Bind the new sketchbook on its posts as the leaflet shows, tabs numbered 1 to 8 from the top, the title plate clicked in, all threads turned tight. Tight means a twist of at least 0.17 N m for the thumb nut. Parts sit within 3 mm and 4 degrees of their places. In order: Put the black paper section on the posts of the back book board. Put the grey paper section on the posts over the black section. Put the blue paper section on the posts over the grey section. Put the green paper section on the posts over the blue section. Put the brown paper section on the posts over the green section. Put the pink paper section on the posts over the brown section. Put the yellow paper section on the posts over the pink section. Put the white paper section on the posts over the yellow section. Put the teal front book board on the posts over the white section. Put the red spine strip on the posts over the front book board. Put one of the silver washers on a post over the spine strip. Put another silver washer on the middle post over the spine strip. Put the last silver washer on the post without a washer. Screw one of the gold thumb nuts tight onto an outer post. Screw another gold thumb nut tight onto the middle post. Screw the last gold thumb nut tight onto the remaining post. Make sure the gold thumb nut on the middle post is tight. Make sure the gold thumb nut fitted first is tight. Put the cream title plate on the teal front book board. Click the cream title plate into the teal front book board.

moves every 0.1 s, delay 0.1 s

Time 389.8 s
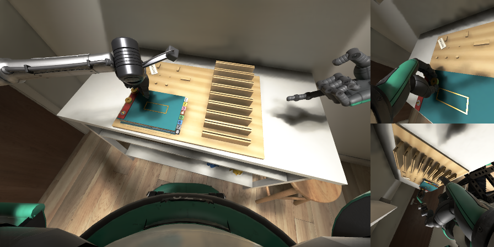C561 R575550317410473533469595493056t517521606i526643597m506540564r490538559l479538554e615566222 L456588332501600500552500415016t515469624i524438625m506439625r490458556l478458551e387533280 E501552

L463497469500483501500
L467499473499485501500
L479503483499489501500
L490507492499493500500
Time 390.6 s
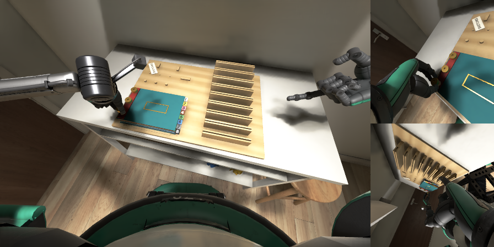C561 R575550317410473533469595493056t517521606i526643597m506540564r490538559l479538554e615566222 L440589319500600500574500433016t515469624i524438625m506439625r490458556l478458551e380533270 E501552

hold
Lt501480493r499499500
hold
hold
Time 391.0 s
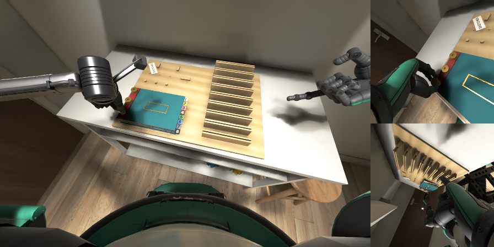C561 R575550317410473533469595493056t517521606i526643597m506540564r490538559l479538554e615566222 L440589319500600500574500433016t515469624i524438625m506439625r490457556l478458551e380533270 E501552

L500501500
L501503500
L501505500
L500505500
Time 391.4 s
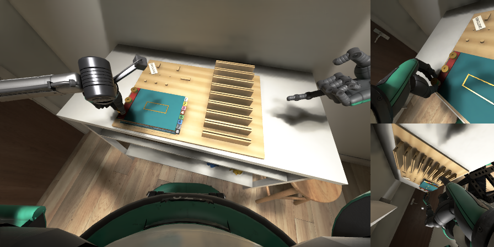C561 R575550317410473533469595493056t517521606i526643597m506540564r490538559l479538554e615566222 L440590319500600500574500433016t514469624i524438625m506439625r489457556l478458551e380534270 E501552

L500505499
L500504499
L500502500
hold
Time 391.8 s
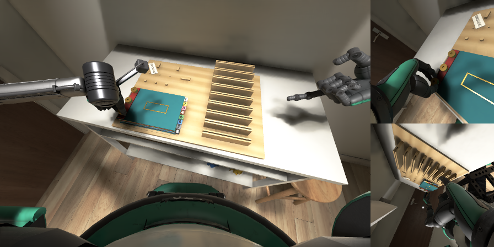C561 R575550317410473533469595493056t517521606i526643597m506540564r490538559l479538554e615566222 L440592319500600500574500433016t514469624i524438625m506439625r489457556l478458551e380534270 E501552

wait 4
Lt500490497i499505498m500505498
Lt500501500i500501500m500501500
Li500499500m500499500
Lt500501500i500498500m500498500
Lt500501500i500498500m500497500
Lt500502500i500497500m500497500
Lt500506500i500494500m500492500r500502503l500501503
Lt500504500r501503504
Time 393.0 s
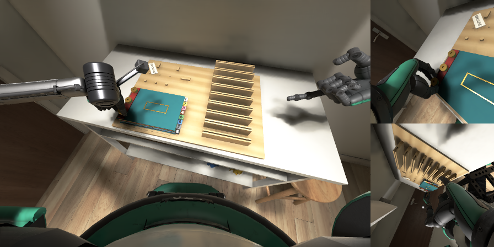C561 R575550317410473533469595493056t517521606i526643597m506540564r490538559l479538554e615566222 L440592319500600500574500433023t514473624i525435625m506435626r489457556l478458551e380535270 E501552

Li499496500r500501506l501502506
Lt501500500r500500504l501501503
Lr500500502
Lm501500500r500500502l500500502
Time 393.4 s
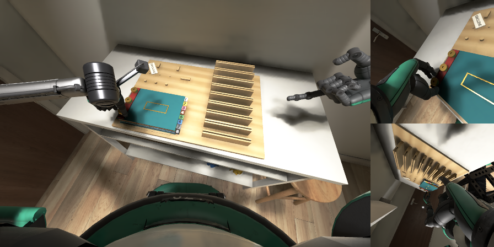C561 R575550317410473533469595493056t517521606i526643597m506540564r490538559l479538554e615566222 L440592319500600500574500433032t515476624i524429625m506429626r490460563l478460556e380535270 E501552

Lr500500502
Lr500500502
Lr500500502l500500502
R500501500 L500501500
Re499496499 Ll501500501e500496499
Re499492498 Le501492499
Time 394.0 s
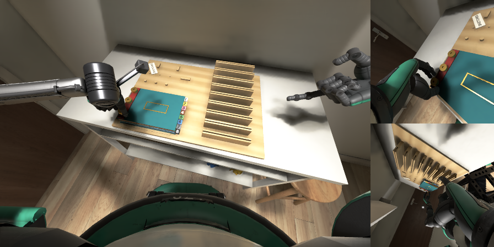C561 R575551317410473533469595493056t517521606i526643597m506540564r490538559l479538554e614566222 L440593319500600500574500433032t515476624i524429625m507429626r490459566l478460559e380535270 E501552

R500500500e498489497 Le502488498
Re497488496 Ll500501500e503488498
Re497485496 Le503486498
Re497484496 Le503486498
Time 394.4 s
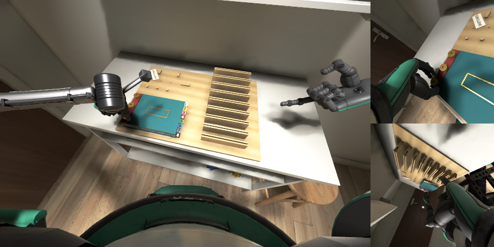C559 R575558320410473533469595494056t517521606i526643597m506540564r490538559l479538554e613568223 L440600322500600500574500433032t515476624i524429625m507429626r490459566l479461559e382537273 E501552

Re497484496 Le503486498
R499500500e497484497 Le503486499
Re497486498 L500500499e503487499
R500499500e498489498 L500499500e502490499
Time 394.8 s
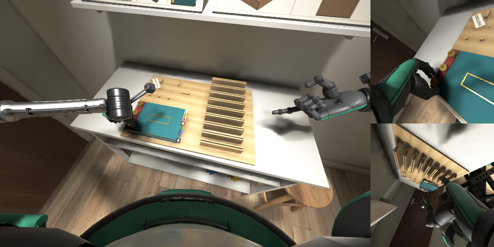C557 R575567323410473533469595494056t517521606i526643597m506540564r490538559l479538554e612571225 L440609325500600500574500433032t515476624i524429625m507429626r490459566l479461559e383540275 E501552

Re499492499 Le502493499
hold
hold
hold
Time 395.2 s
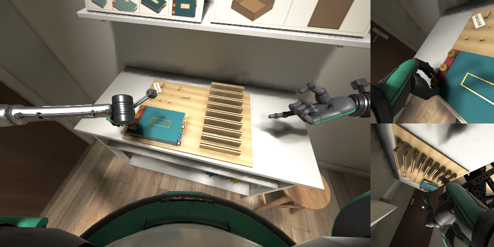C557 R575570324410473533469595494056t517521606i526643597m506540564r490538559l479538554e612571226 L440612326500600500574500433032t515476624i524429625m507429626r490459566l479461559e384541276 E501552

hold
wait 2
L500498500
hold
L500498500
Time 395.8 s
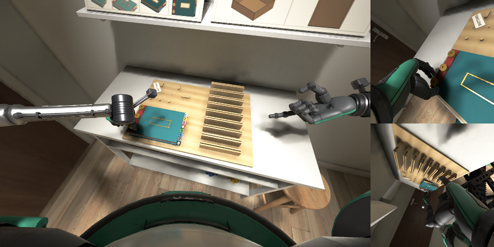C557 R575570324410473533469595494056t517521606i526643597m506540564r490538559l479538554e612571226 L440612326500600500574500433032t515476624i524429625m507429626r490459566l479461559e384541276 E501552

hold
hold
hold
Lt500495500i500504500m500506500
hold
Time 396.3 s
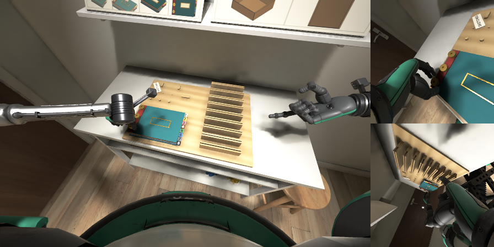C557 R575570324410473533469595494056t517521606i526643597m506540564r490538559l479538554e612571226 L440612326500600500574500433030t515475624i524430625m507431626r490459566l479461559e384541276 E501552

Li500504500m500506500
Lt500496500i500505500m500506500
Lt500496500m500506500
Lt500501500i500505500m500503500
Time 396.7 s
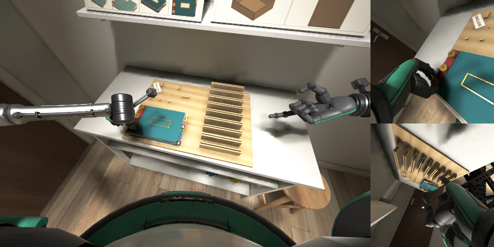C557 R575570324410473533469595494056t517521606i526643597m506540564r490538559l479538554e612571226 L440612326500600500574500433020t515472625i524436625m507437626r490459566l479461559e384541276 E501552

Li500505500m500500499
Lt500495498i500501499m499504498
Lt501488498i499502499m499506498r500500498l500499498
Lt501489498i499503499r500500497l501500497
L500499500500506500500i499504499m500506498r500500497l501499497
L500500500500516499500r500500497l501499497
